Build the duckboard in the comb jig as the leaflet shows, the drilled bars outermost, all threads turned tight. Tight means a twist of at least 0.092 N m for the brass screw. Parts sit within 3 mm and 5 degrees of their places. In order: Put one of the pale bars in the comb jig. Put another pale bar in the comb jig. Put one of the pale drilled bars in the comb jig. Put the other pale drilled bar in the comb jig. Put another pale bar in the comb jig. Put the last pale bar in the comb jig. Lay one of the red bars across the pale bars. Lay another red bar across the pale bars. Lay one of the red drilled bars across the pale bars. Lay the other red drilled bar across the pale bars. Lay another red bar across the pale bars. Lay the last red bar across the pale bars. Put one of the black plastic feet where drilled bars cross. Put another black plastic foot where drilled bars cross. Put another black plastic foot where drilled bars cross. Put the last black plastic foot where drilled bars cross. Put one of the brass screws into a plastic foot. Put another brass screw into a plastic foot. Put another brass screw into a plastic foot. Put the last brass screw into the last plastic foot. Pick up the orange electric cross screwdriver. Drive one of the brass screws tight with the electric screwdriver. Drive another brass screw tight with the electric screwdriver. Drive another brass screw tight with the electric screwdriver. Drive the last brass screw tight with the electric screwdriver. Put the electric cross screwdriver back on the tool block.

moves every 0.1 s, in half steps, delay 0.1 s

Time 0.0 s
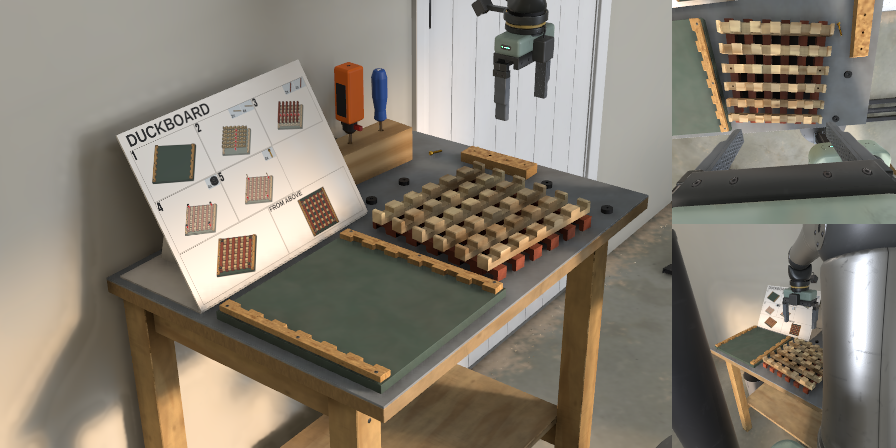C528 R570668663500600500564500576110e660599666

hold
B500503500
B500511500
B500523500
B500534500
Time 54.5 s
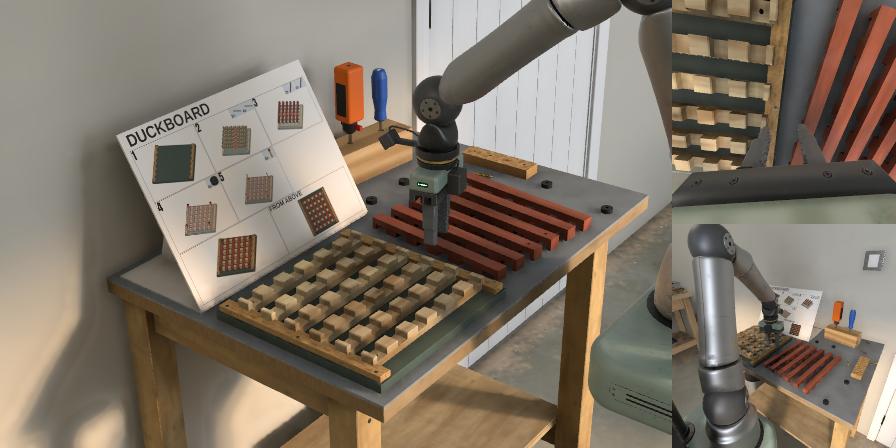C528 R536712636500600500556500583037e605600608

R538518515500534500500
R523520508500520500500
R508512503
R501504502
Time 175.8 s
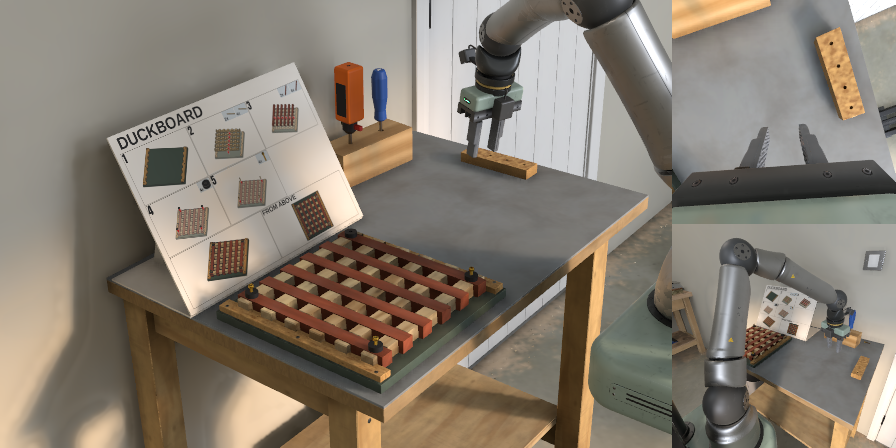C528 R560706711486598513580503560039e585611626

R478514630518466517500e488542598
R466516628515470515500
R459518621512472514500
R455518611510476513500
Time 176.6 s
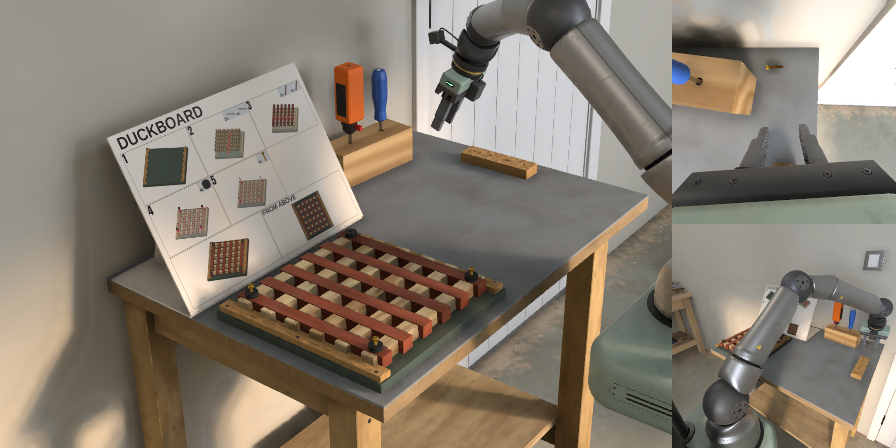C528 R542713756466592519554503584039e580635662

R434524540
R435522537
R448516532
R459514526
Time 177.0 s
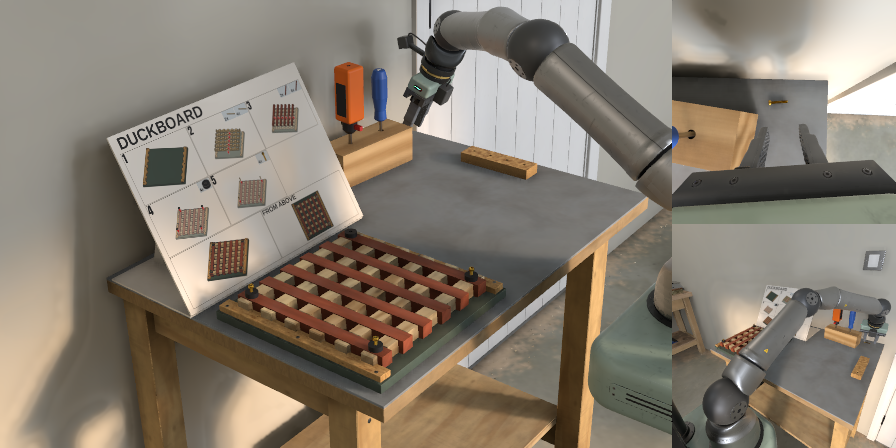C528 R528717765465592519554504584039e576650670

R465512521
R471510518
R479506513
hold
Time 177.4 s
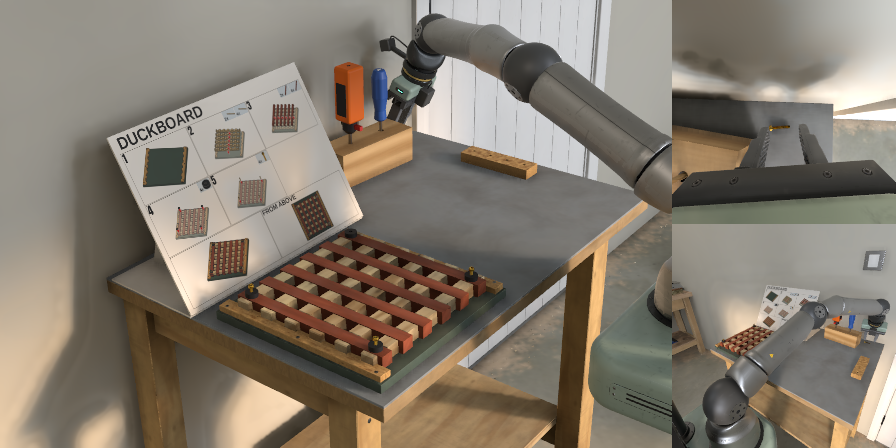C528 R521720769465592519554504584039e576660675

hold
hold
R497502499
R495506498
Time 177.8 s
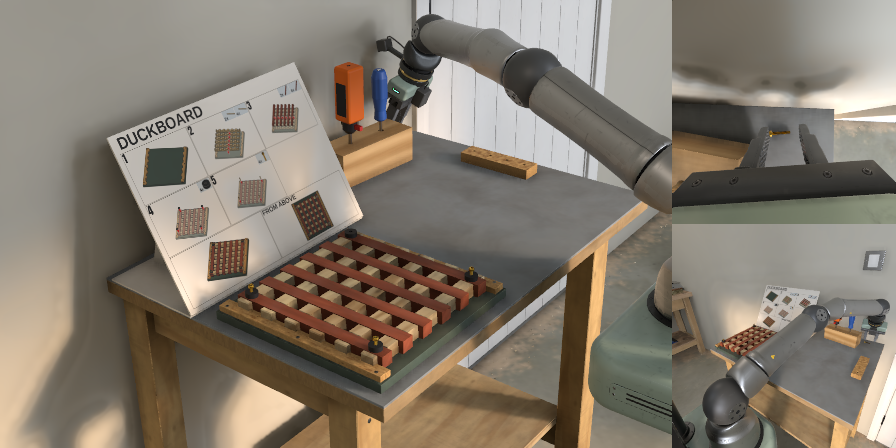C528 R520720769465592519554504584039e576660675

R490512496
R490516496
R492516497
R497516499
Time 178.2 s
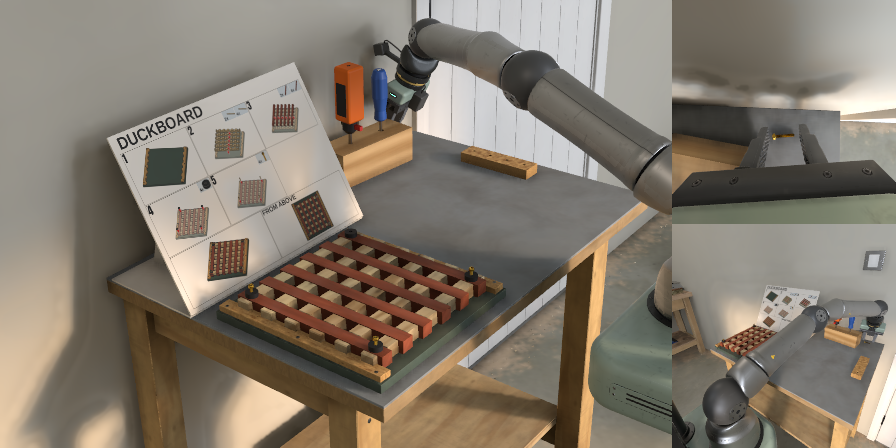C528 R518723769465592519554504584039e575661675

R500514500
R500508500
hold
R500500500500500500489
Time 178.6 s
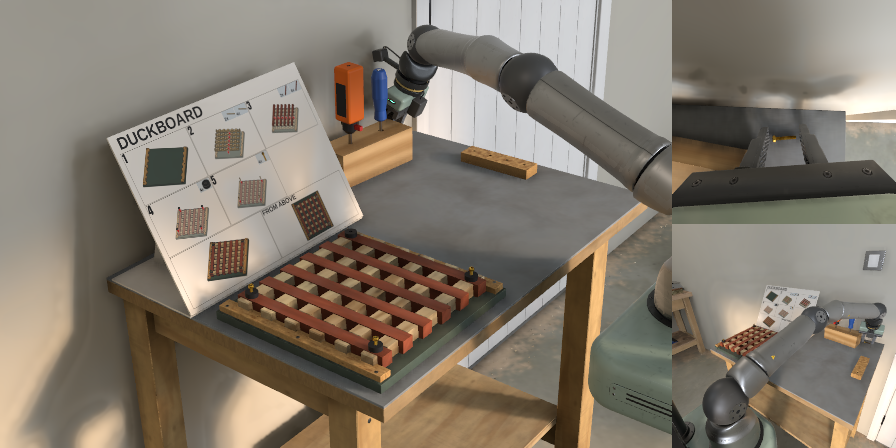C528 R518725769465592519554504584039e575662675

hold
hold
hold
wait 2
R507492495
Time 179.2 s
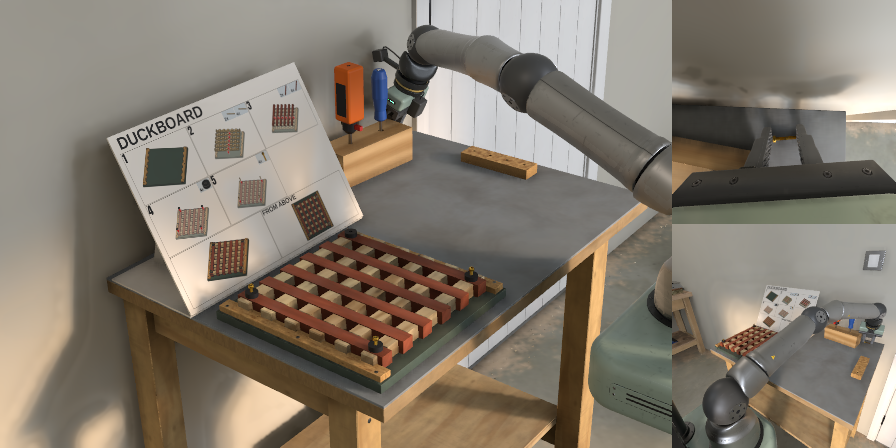C528 R518725769465592519554504584032e575662675

R515486489
R532486478
R550494464
R560496452e501422450
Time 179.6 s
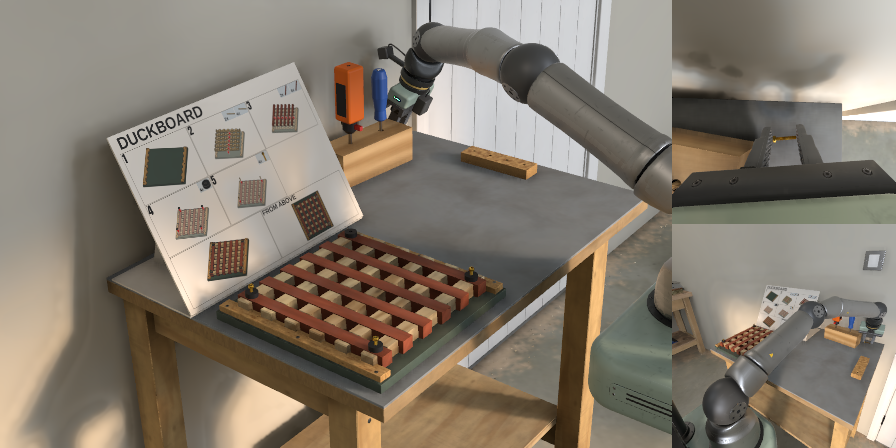C528 R524723765465592519554504584032e575650669

R563498448e506428452
R565498448e515432457
R564498446e520436459
R554500437e519440456
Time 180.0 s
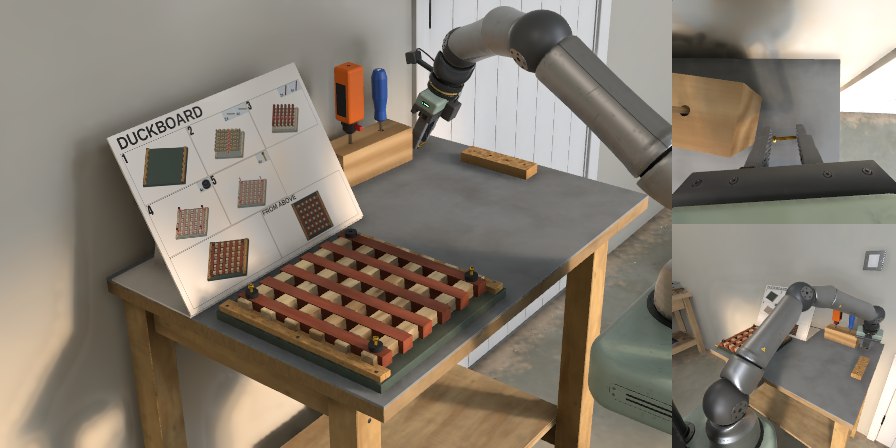C528 R539722752464591519554504584032e578634659

R542498429e517442452
R527498424
R515500420
R507502417
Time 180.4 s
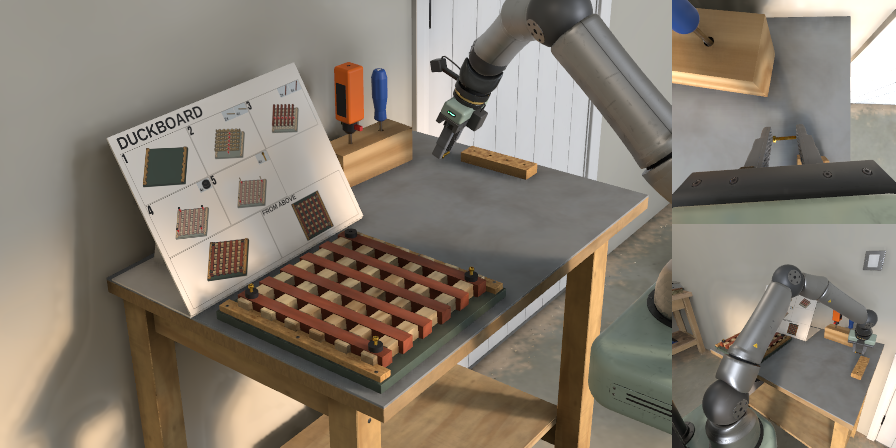C528 R546722735465592519554503584032e582622648

R506502420
R503504438
R502506458
R501512476
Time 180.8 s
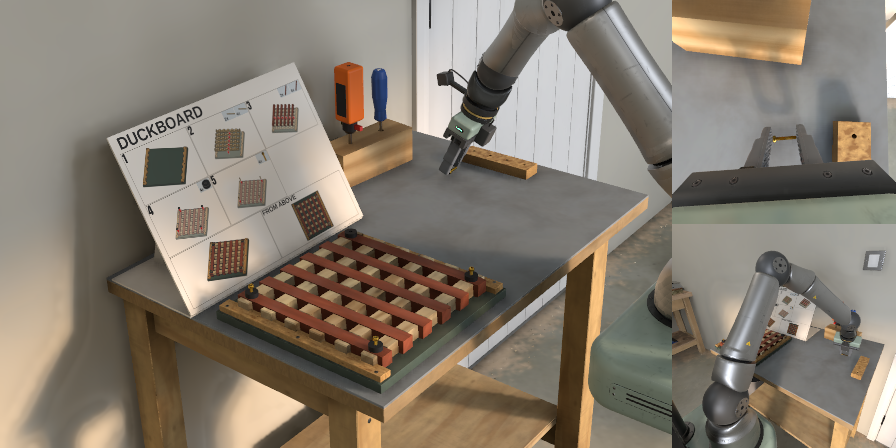C528 R547723722465592519554503584032e585615640

R500514489
hold
hold
hold
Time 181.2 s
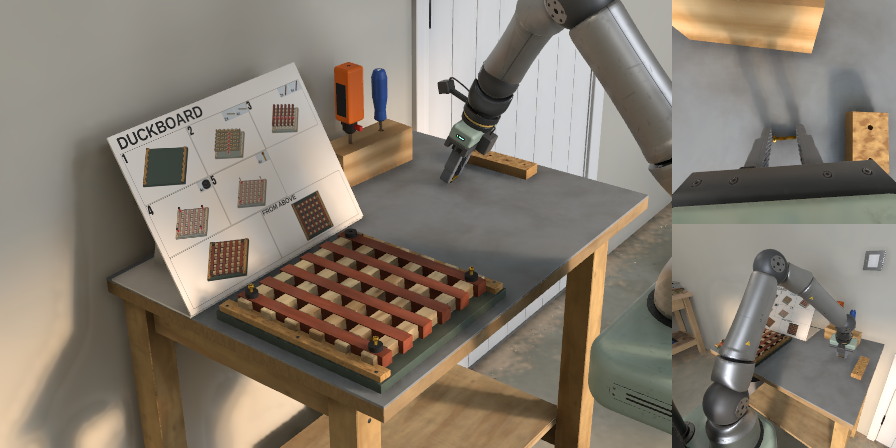C528 R547725720465592519554504584032e585616640

R500500500500500500511
hold
hold
hold
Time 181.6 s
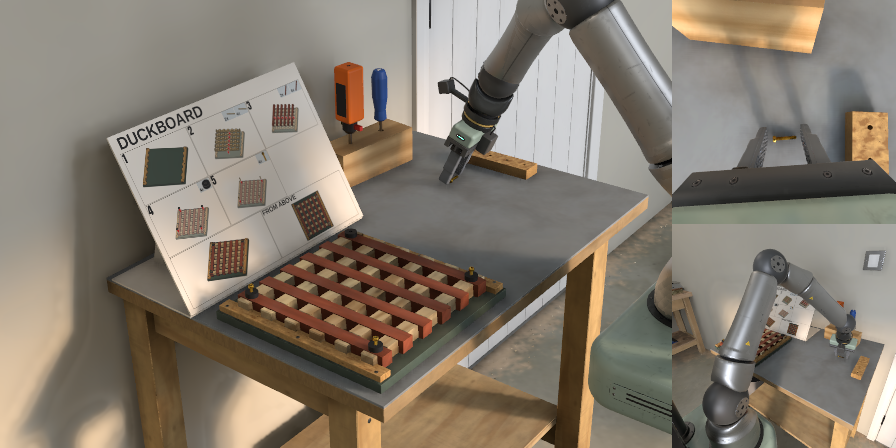C528 R547725720465592519554504584043e585616640

R500498500
hold
R500492500501504502480
R498480501501510502500
